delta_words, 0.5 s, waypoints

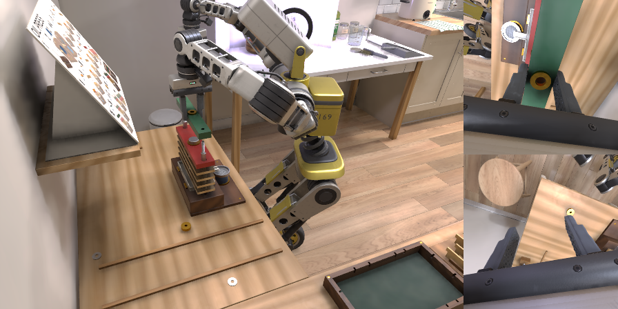R -150 442 1349, 0 100 0, 82 0 -57, 67. L -108 454 879, 0 100 0, -93 0 -38, 36. Base. Camera 1539, 1 56 83, 100 -2 0

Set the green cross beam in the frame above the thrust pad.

R right 0 L down 9 away 2 tipaway 0 close 10 B500500500
